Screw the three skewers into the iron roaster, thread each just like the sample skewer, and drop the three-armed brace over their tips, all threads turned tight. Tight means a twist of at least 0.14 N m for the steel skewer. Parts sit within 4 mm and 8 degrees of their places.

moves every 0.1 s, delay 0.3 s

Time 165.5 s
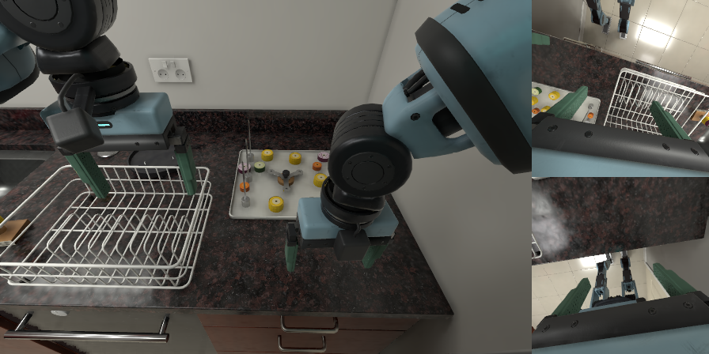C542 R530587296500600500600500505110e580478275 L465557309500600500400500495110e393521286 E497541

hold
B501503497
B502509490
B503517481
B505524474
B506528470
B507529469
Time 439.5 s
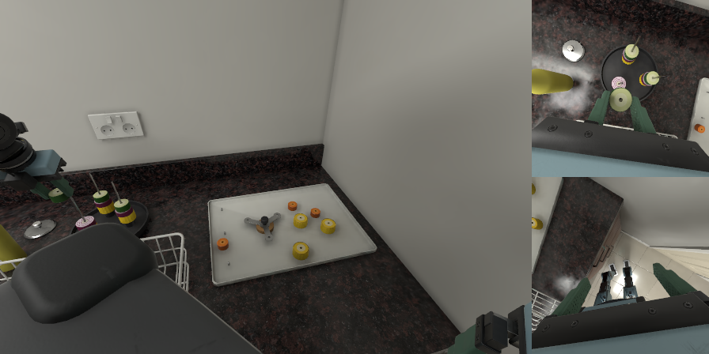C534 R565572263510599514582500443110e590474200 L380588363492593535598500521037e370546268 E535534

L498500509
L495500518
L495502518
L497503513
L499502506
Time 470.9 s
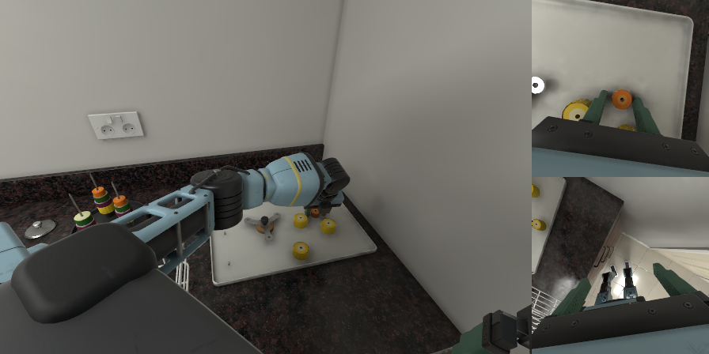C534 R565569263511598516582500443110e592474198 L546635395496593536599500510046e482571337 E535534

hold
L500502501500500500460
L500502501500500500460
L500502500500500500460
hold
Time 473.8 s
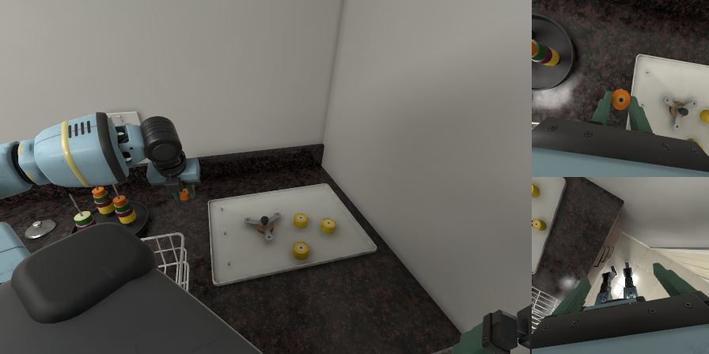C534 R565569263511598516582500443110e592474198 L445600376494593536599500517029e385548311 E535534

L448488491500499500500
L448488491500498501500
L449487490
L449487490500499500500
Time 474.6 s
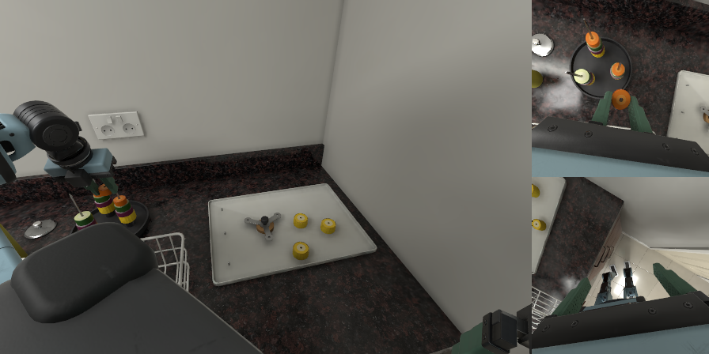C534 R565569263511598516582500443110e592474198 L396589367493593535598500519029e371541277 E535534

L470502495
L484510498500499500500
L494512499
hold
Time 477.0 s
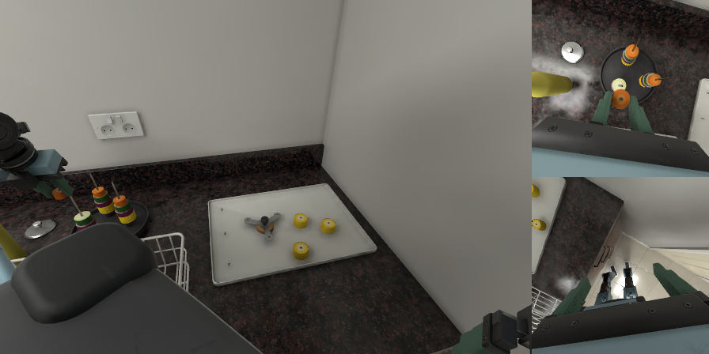C534 R565569263511598516582500443110e592474198 L379589366493593535598500521029e370541271 E535534

L499518501
L500524500
L500533500e500507501
L500539500
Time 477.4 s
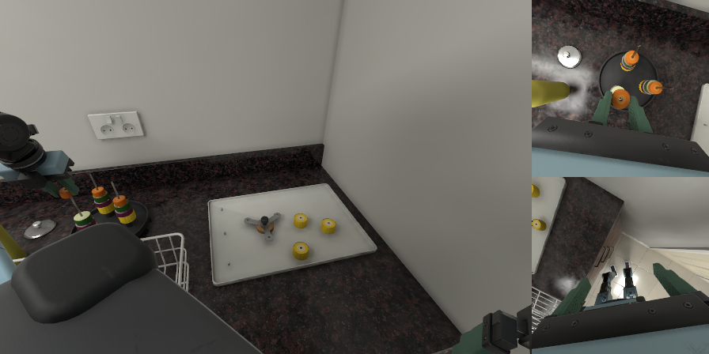C534 R565569263511598516582500443110e592474198 L378595370493593535598500521029e370542274 E535534

L500533500
L500520500
L500509499
hold
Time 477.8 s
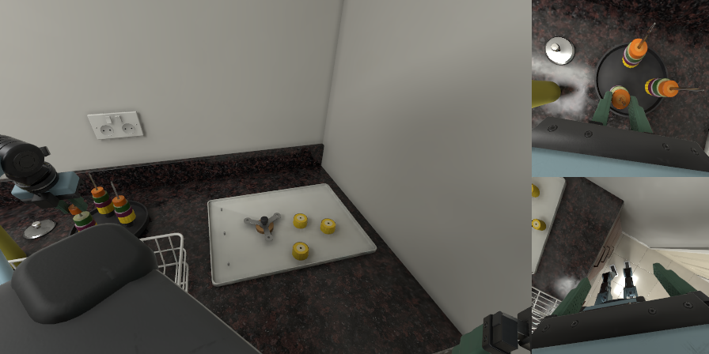C534 R564569263511598516582500443110e592474197 L378609369492593535598500521029e370544275 E535534

hold
hold
hold
hold
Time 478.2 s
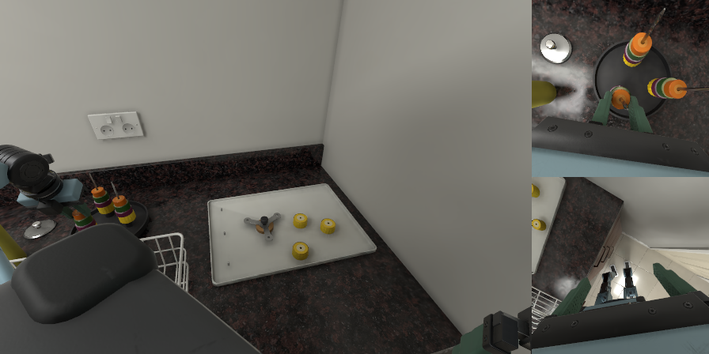C534 R565569263511598516582500443110e592474198 L378611370492593536598500521029e370544275 E535534

R499497500501500499500e504502499 L500500500500500500500
Re504502499
hold
hold
L500500500500500500528
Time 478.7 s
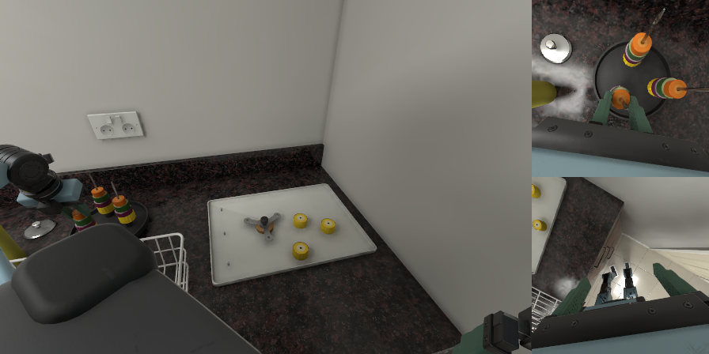C534 R564568263512598517582500443110e593475197 L378611370492593536598500521029e370544275 E535534

hold
hold
hold
hold
hold
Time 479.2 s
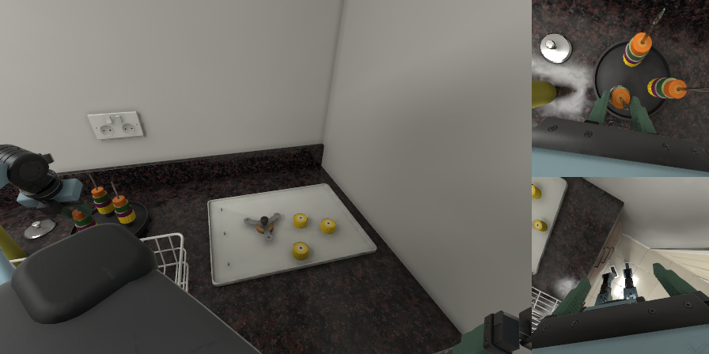C534 R564568263512598516582500443110e593475197 L378611370492593536598500521057e370544275 E535534

L500495500
L500482500499500500500
L500469500
L500457500
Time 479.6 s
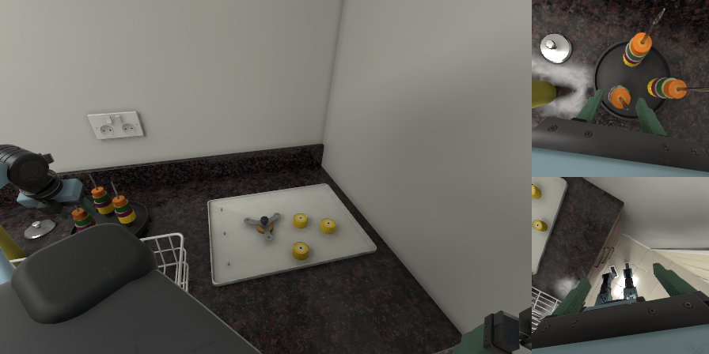C534 R564568263512598516582500443110e593475197 L378609369492593535598500521057e370544275 E535534

L502452499e500496498
L508455499500501500500e500498501
L519467499
R500500500 L535487498500502500500
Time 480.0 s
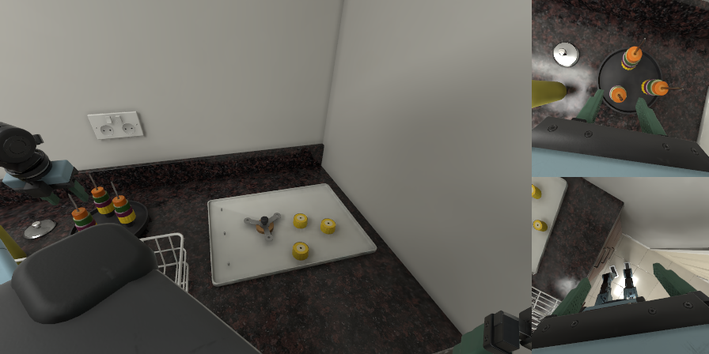C534 R564568263512598516582500443110e593475198 L379590369492593535598500521057e370542274 E535534

L547503496
L552510496500502500500
L553512495499502500500e503503517
L553513495499503500500e504505521
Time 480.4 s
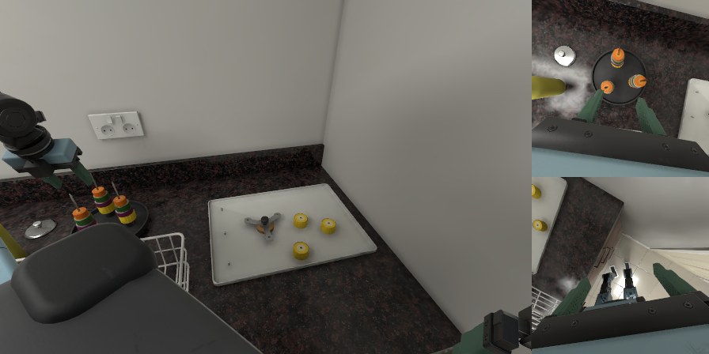C534 R565569263512598516582500443110e593475198 L393586368493593535598500518057e371540276 E535534

L552513496500503499500e506504523
L552512496500502499500e507504527
L553512495500502500500e510505532
L553512495500502500500e512505534
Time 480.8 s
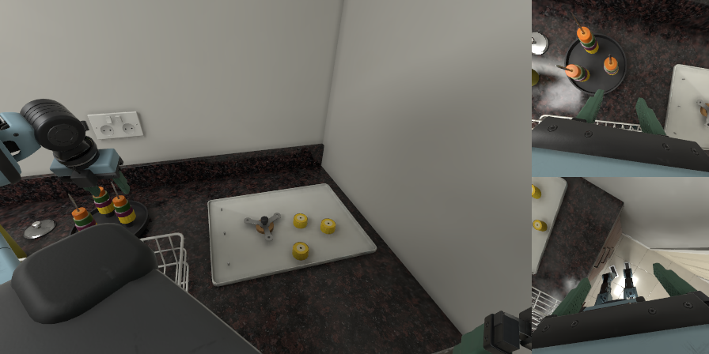C534 R564568262512598517582500443110e593475197 L416591366494593535599500515057e373541284 E535534

L553514495499503500500e516509538
L552512496
L552512496500502499500
L553513495500503499500
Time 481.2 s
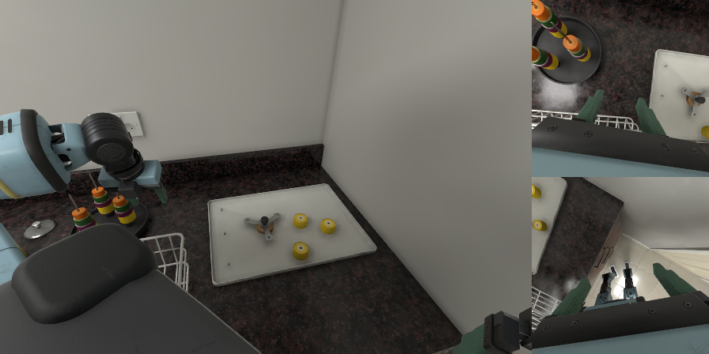C534 R564568262512598516582500443110e593475197 L442597364496593535599501511057e378544300 E535534

L552513495500503500500
L552512496500502500500
L553512496500502500500
L553512496500502500500
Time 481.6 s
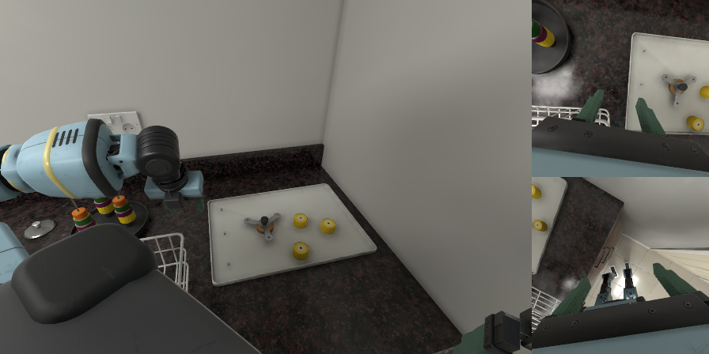C534 R564568262512598516582500443110e593475197 L462602362497594535600500508057e390550318 E535534

L552513496500503500500e545514531
L552513496e547512527
L553512496500502499500
L553511495500503499500
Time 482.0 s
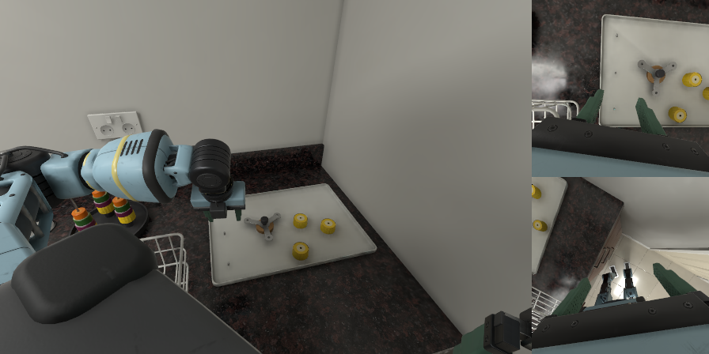C534 R564568262512598516582500443110e593475197 L488608360498594535600501504057e409557333 E535534

L552513495500503500500
L553512496500502500500
L550514496500502500500
L544520496
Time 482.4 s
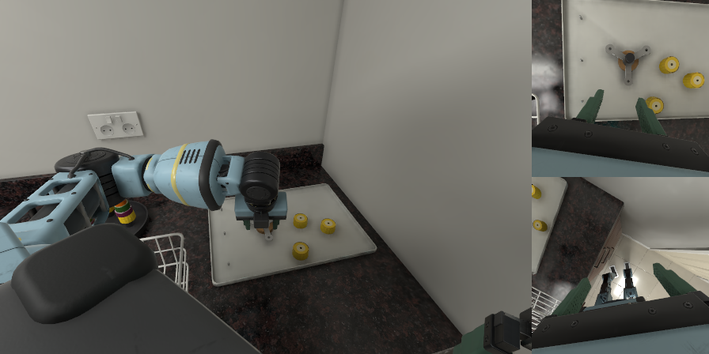C534 R564568262512598516582500443110e593475197 L509613358499594535600500501057e432563342 E535534

L533523497500502499500
L517521498
L505516500
L500508500
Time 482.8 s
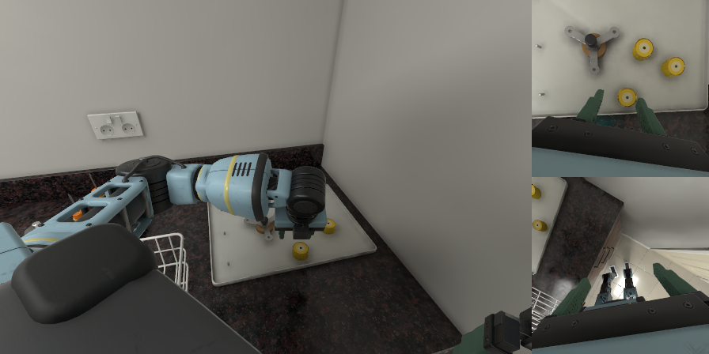C534 R564568262512598516582500443110e593475197 L528621356500594535600501498057e450569343 E535534

hold
hold
L500500500
hold
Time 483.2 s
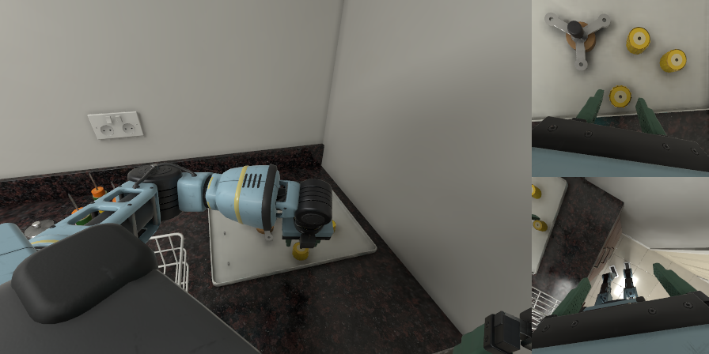C534 R564568262512598516582500443110e593475197 L529625356501594535600500498057e451571343 E535534

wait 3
L500501499
hold
hold
L500500500
hold
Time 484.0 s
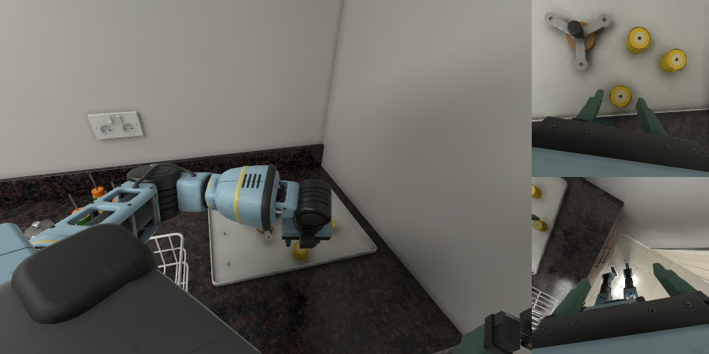C534 R564568262512598516582500443110e593475197 L529625356501594535600500498057e451571343 E535534

L500501500
L500510500
L501522500
L501524500
L500519500
L500511501
hold
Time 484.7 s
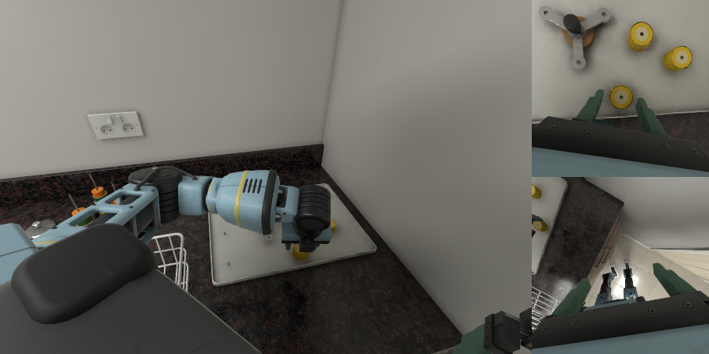C534 R564568262512598516582500443110e593475197 L529631356501594535600500498057e452574342 E535534

hold
hold
hold
L500500500500500500460
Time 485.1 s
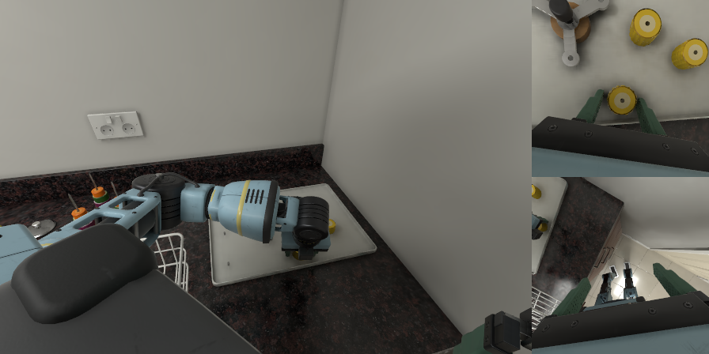C534 R564568262512598516582500443110e593475197 L530635356501594535600500498057e452576341 E535534

L500500500500500500460
L500500500500500500460
L500500500500500500490
L499495500500500500490
L498481500500500500490
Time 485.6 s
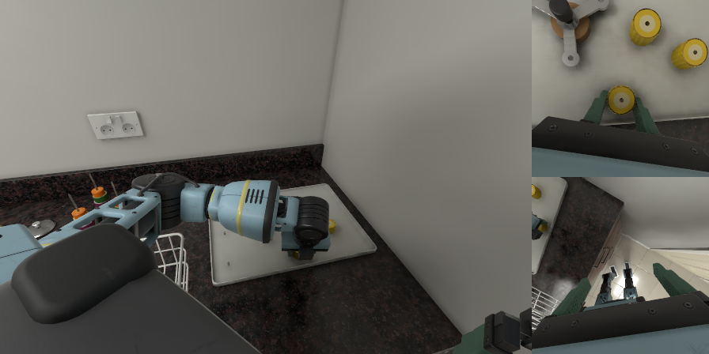C534 R564568262512598516582500443110e593475197 L529635356501594535600500498041e452576341 E535534

L492469502e492483505
L479466504500499500500e480479504
L465468506500498500500
L456473509500497500500
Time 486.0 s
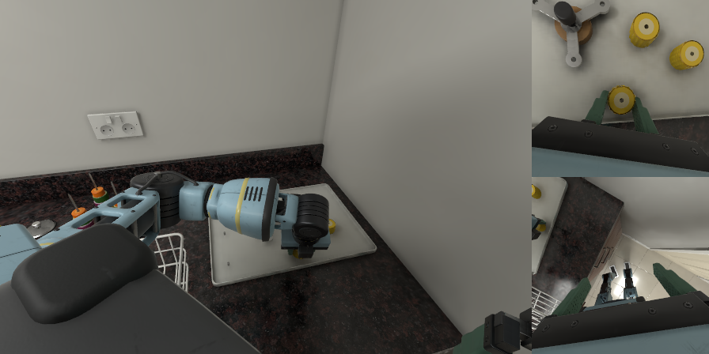C534 R564568262512598516582500443110e593475197 L529630356501594535600500498041e450572342 E535534

L452480509500497501500
L452481510500498501500
L452481510500498500500
L451481509500498500500
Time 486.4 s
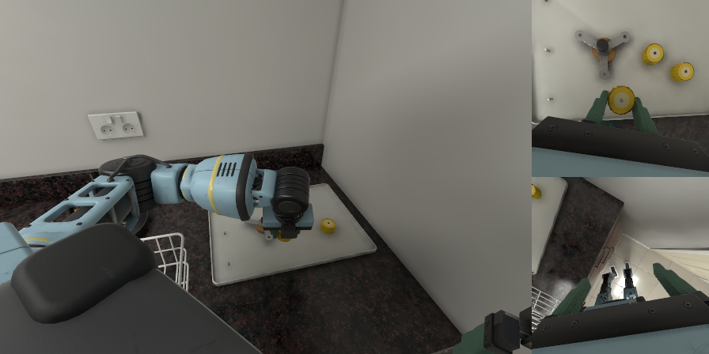C534 R564569263512598516582500443110e593475198 L510616360500593536600500502041e433565342 E535534

L451481509500497501500
L451482509500497501500
L451483510500498500500
L451483510500498500500
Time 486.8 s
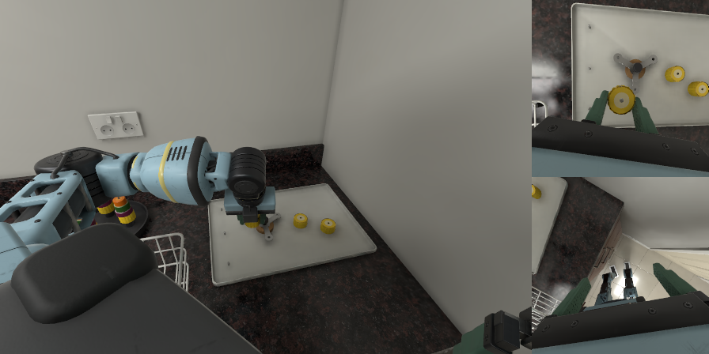C534 R564568263512598516582500443110e593475198 L489607364498593536600500505041e413558335 E535534

L451484510500497500500
L450485510500497500500
L450486510500497501500
L450487510
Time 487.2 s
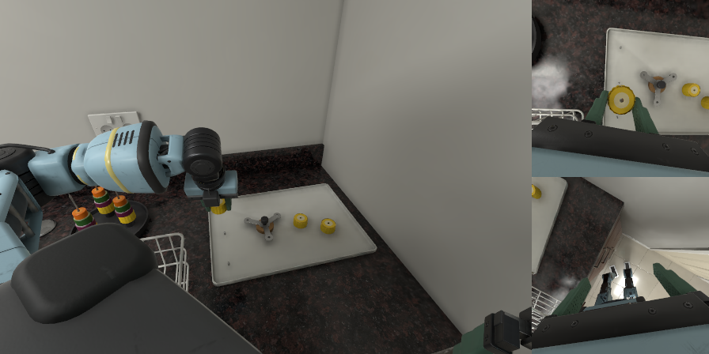C534 R564568263512598516582500443110e593475198 L470601368497593536600500508041e396552323 E535534

L450487510500498500500
L449488510500497500500e480493470
L449489510500497500500
L449490510500497500500
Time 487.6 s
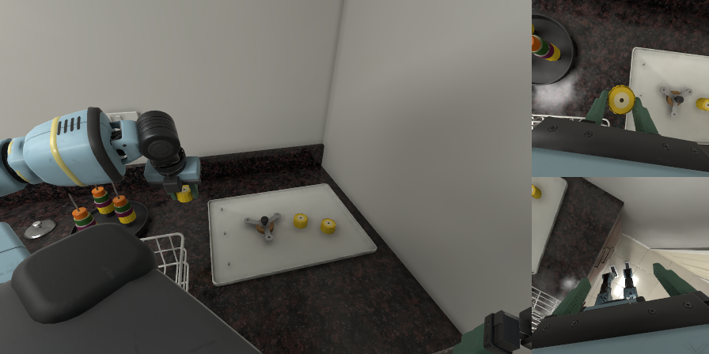C534 R564568263512598516582500443110e593475198 L448595373496593535599500512041e384546309 E535534

L449491511
L449492511500498501500
L448492510501497501500
L448493510501497500500e494500485
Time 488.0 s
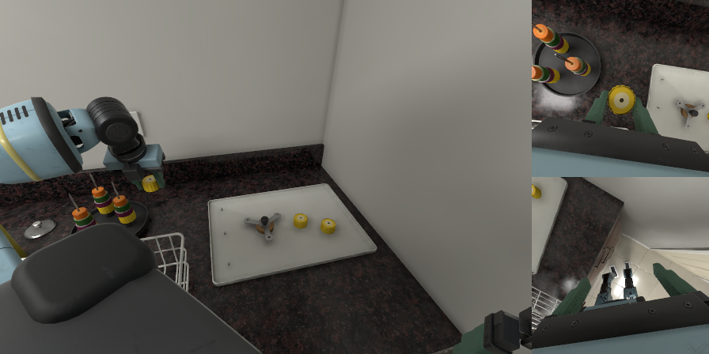C534 R564568263512598516582500443110e593475198 L422590378495594535599500516041e377544298 E535534

L448493510500497500500e496502490
L449493511500497500500e498501494
L451494510
L457498509501498501500
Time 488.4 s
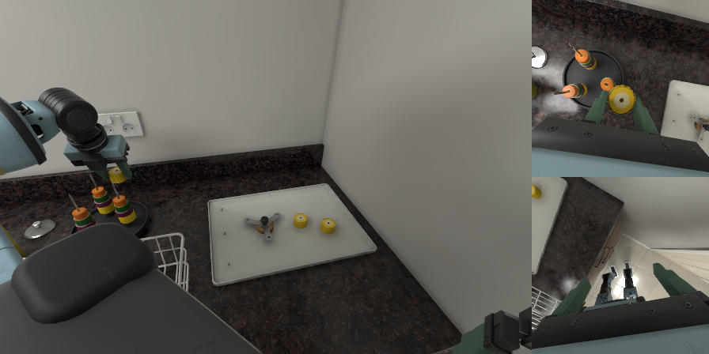C534 R564568263512598516582500443110e593475198 L399587382493594535598500520041e375543291 E535534

L466504507
L482511504500499500500
L493512501
L499507500
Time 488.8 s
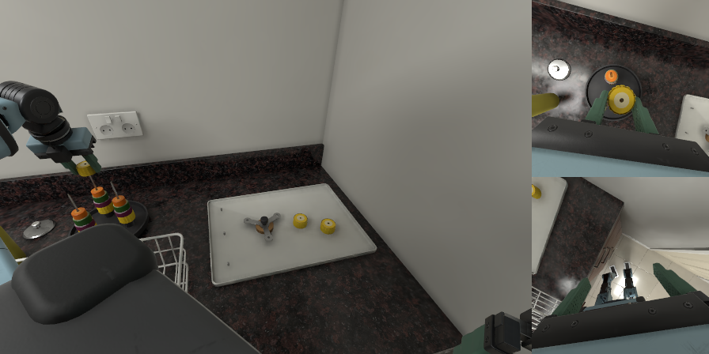C534 R564568262512598517582500443110e593475197 L380586386492593535597500523041e374543290 E535534

hold
hold
hold
hold
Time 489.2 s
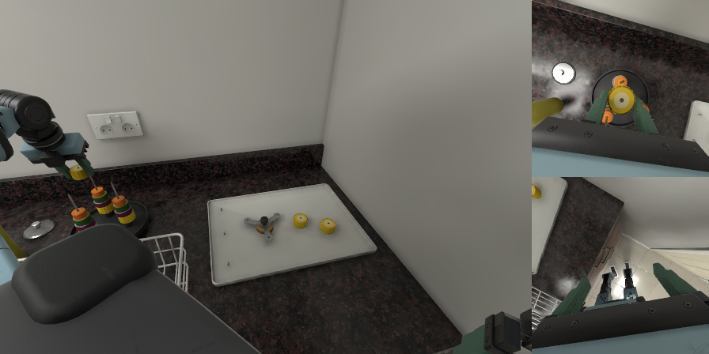C534 R564568262512598516582500443110e593475197 L378589386492593535597500523041e374543290 E535534

hold
L500500500
L500499501
L501499501
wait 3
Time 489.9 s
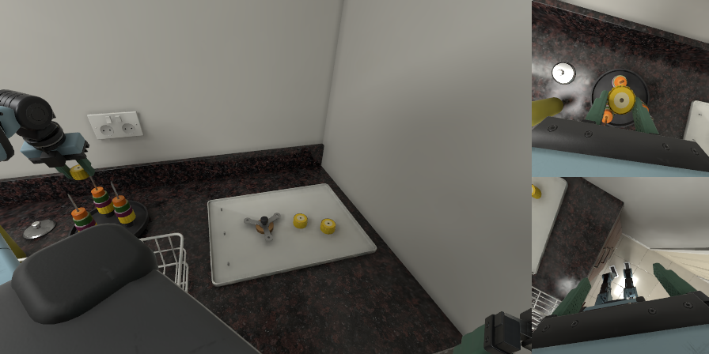C534 R564568262512598516582500443110e593475197 L379589386492593535597500523041e374543290 E535534

L497501510
L495503520
L496506519
L497508513
L498511506
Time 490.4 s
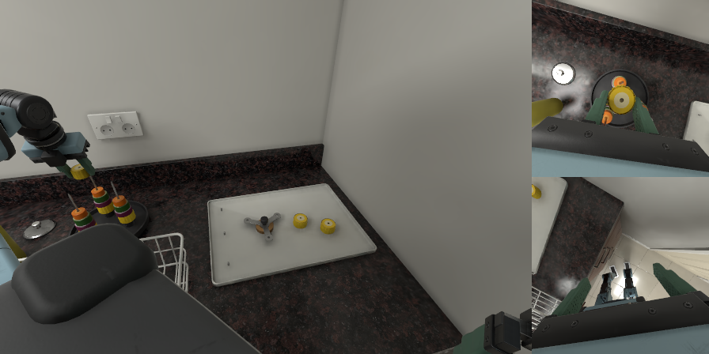C534 R564568262512598517582500443110e593475197 L378590389492593535597500523041e376544294 E535534

L499516501
L499525499
L500533500
L500529500
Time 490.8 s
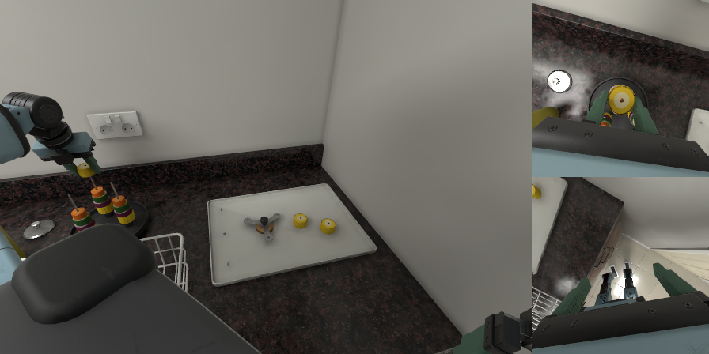C534 R564568262512598516582500443110e593475197 L377594394492594534597500523041e377544297 E535534

L500519500
L500508499
hold
L500501500
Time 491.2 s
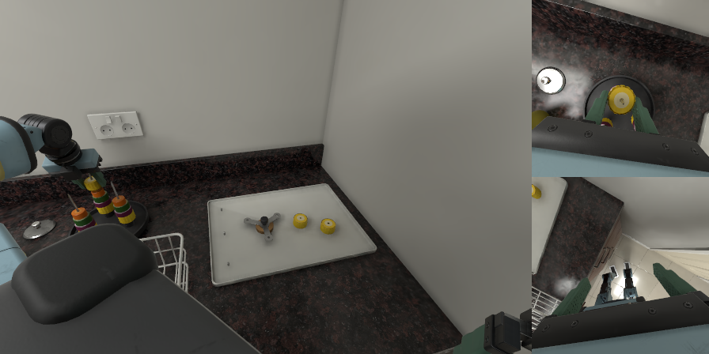C534 R564568262512598516582500443110e593475197 L377606393492593535597500523041e377545298 E535534

hold
hold
L500501500500500500516
hold
hold
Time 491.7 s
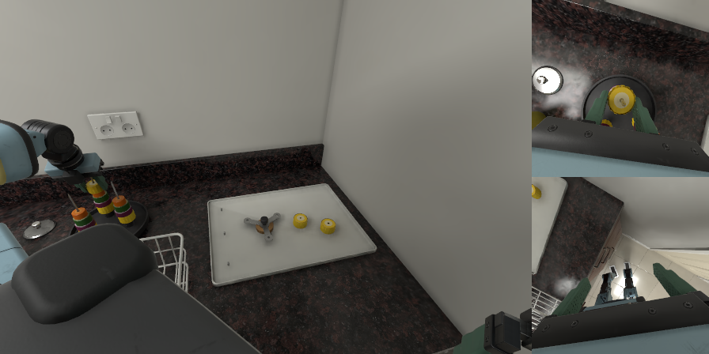C534 R564568262512598516582500443110e593475197 L377607394492593535597500523041e377545298 E535534

hold
L500492500
L500477500
L500463500e499501498
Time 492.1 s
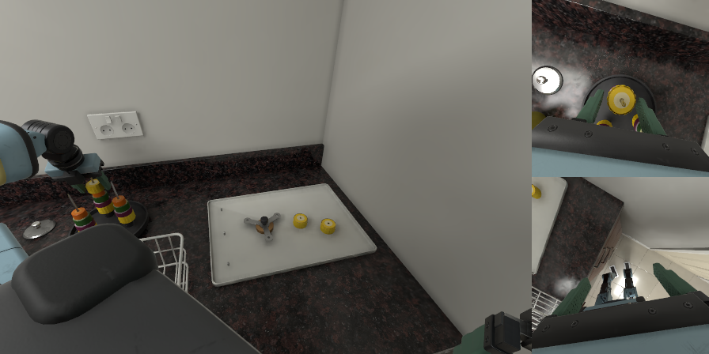C534 R564568262512598516582500443110e593475197 L377607394492593535597500523057e377545298 E535534

L500453500e500502501
L508455500
L521468499500501500500
L535486499
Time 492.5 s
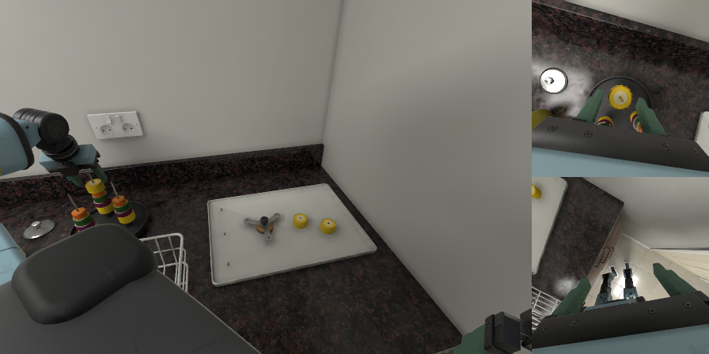C534 R564568262512598516582500443110e593475197 L377596393492593535597500523057e377545297 E535534

L546501498499502500500
L551510498
L553513497500502500500
L553513496500502500500
